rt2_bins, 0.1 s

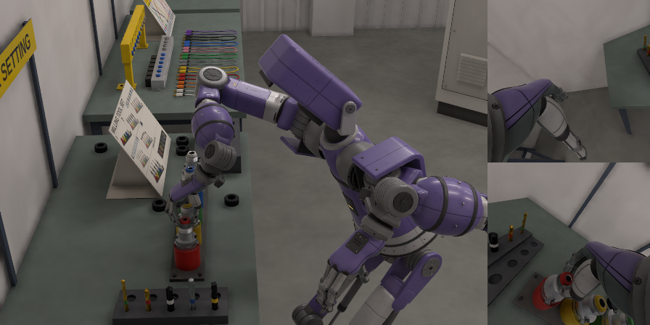R 484 -154 166, 1 2 -100, 93 -38 0, 25, tips 15 26 124, 24 66 125, 6 67 125, -10 44 55. L 335 429 322, 0 0 -100, -99 -17 0, 96, tips 15 12 123, 21 -106 124, 4 -106 125, -13 -107 122. Base. Camera 923 1281 1217, -34 -79 -50, -91 40 -1

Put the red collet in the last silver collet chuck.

0 128 128 128 128 128 128 226 128 128 128 128 128 128 128 128 128 128 128 128 128 128 128 128 128 128 0 128 128 128 128 128 128 128 128 128 128 128 128 128 128 128
